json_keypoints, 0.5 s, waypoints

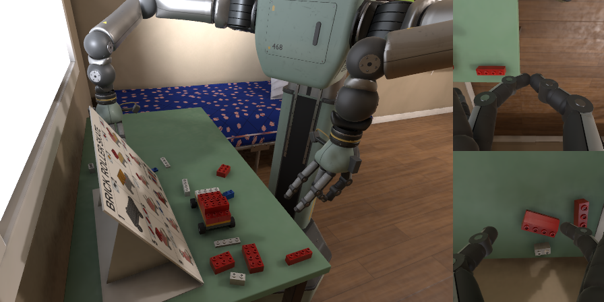R 520 -417 75, 1 3 -100, 44 90 3, 76, tips 0 -48 145, 23 98 134, 0 46 146, -23 102 129. L 380 253 132, -1 0 -100, -83 56 0, 0, tips 0 10 144, 23 -90 139, 0 -4 146, -23 -91 139. Base. Camera 928 355 530, -70 -51 -50, -62 79 5
{"right": {"points": [518.7, -420.1, 195.3, 499.0, -460.0, 73.9, 541.1, -373.4, 76.8], "thumb": [0.0, -47.8, 144.8], "index": [23.0, 97.6, 133.5], "middle": [0.0, 46.3, 146.3], "ring": [-23.0, 102.4, 129.1]}, "left": {"points": [380.7, 253.7, 251.7, 371.7, 258.9, 131.7, 388.3, 247.8, 131.7], "thumb": [0.0, 10.2, 144.2], "index": [23.0, -90.4, 138.6], "middle": [0.0, -4.4, 146.1], "ring": [-23.0, -91.0, 138.5]}, "base": [0.0, 0.0, 0.000]}

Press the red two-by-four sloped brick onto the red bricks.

{"right": {"points": [546.7, -411.8, 182.3, 514.2, -440.8, 60.4, 587.1, -376.8, 64.4], "thumb": [0.0, -47.9, 144.9], "index": [23.0, 102.0, 129.1], "ring": [-23.0, 102.0, 129.4]}, "left": {"points": [380.7, 253.8, 251.5, 371.8, 259.0, 131.5, 388.4, 247.8, 131.5], "thumb": [0.0, 8.5, 143.1], "index": [23.0, -90.0, 138.9], "middle": [0.0, -0.9, 144.4], "ring": [-23.0, -95.7, 134.7]}}
